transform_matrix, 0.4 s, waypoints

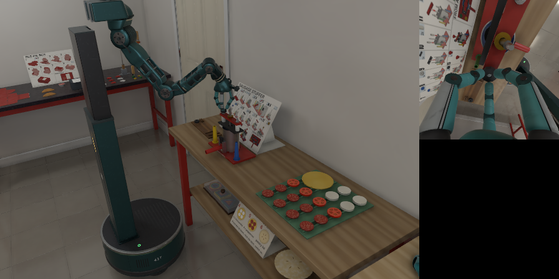R 478 -286 237, -1 0 -100, -99 17 1, 22, tips 0 -19 153, 17 10 152, -18 10 153. Base. Camera -345 -1714 906, 40 79 -46, 88 -48 -5
matrix: -0.170 -0.985 -0.007 0.478 -0.985 0.170 -0.001 -0.286 0.003 0.007 -1.000 0.237; gripper: 0.022; thumb: 0.000 -0.019 0.153; index: 0.017 0.010 0.152; middle: -0.018 0.010 0.153
base: 0.000 0.000 0.000

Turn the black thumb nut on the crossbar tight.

matrix: 0.631 -0.776 -0.002 0.477 -0.776 -0.631 0.002 -0.286 -0.003 0.000 -1.000 0.238; gripper: 0.021; thumb: 0.000 -0.020 0.152; index: 0.016 0.010 0.152; middle: -0.016 0.010 0.153
base: 0.000 0.000 0.001
